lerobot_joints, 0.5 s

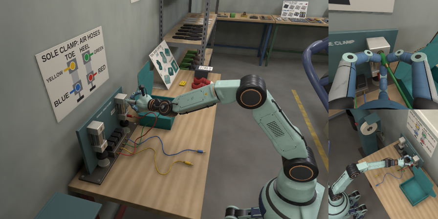R joints 2 24 86 -139 26 -99, 757 -103 235, 93 -32 -18, -37 -83 -42, 16, tips 0 -14 133, 14 8 132, -16 9 132. Torso joints 155. Base. Camera 311 755 810, 24 -80 -55, -96 -29 1
{"j1.pos": 2.4, "j2.pos": 23.8, "j3.pos": 85.9, "j4.pos": -139.0, "j5.pos": 25.8, "j6.pos": -99.0, "grip.pos": 11, "thumb_x.pos": 0.0, "thumb_y.pos": -13.7, "thumb_z.pos": 132.7, "index_x.pos": 13.9, "index_y.pos": 7.9, "index_z.pos": 132.5, "middle_x.pos": -15.7, "middle_y.pos": 9.4, "middle_z.pos": 132.4, "t1.pos": 155.4, "forward.pos": 0.0, "left.pos": 0.0, "turn_left.pos": 0.0}

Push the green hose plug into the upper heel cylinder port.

{"j1.pos": 2.4, "j2.pos": 23.8, "j3.pos": 85.9, "j4.pos": -139.1, "j5.pos": 25.8, "j6.pos": -99.0, "grip.pos": 0, "thumb_x.pos": 0.0, "thumb_y.pos": 0.7, "thumb_z.pos": 122.9, "index_x.pos": -5.2, "index_y.pos": -2.5, "index_z.pos": 117.9, "middle_x.pos": 3.1, "middle_y.pos": -1.5, "middle_z.pos": 117.9, "t1.pos": 155.4, "forward.pos": 0.0, "left.pos": 0.0, "turn_left.pos": 0.0}
